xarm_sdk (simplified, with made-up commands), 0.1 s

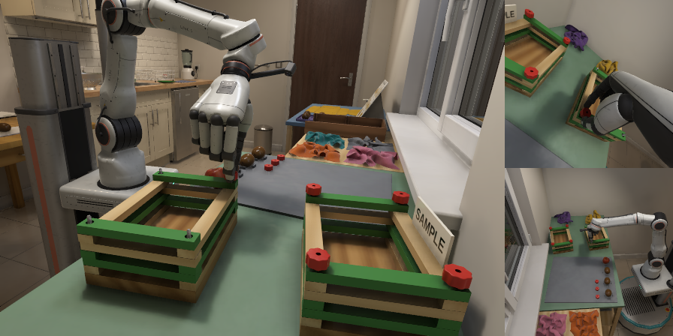R 529 -310 132, -1 0 -100, -6 -100 0, 9, tips 17 46 177, 26 90 179, 9 63 98, -14 59 88, -31 58 80. Base. Camera 689 -908 347, -18 93 -32, 98 20 4
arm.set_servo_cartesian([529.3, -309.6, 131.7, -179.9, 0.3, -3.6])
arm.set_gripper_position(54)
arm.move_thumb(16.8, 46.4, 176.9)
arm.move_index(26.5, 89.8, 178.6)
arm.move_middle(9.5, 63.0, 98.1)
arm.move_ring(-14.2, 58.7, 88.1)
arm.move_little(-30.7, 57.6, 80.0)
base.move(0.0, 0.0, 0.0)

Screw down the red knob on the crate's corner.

arm.set_servo_cartesian([529.7, -309.4, 132.0, -179.9, 0.3, -3.6])
arm.set_gripper_position(0)
arm.move_thumb(23.2, 52.5, 175.3)
arm.move_index(22.5, 83.3, 177.1)
arm.move_middle(9.5, 63.0, 97.3)
arm.move_ring(-14.2, 58.7, 88.2)
arm.move_little(-30.2, 57.6, 80.0)
base.move(0.0, -0.1, 0.0)
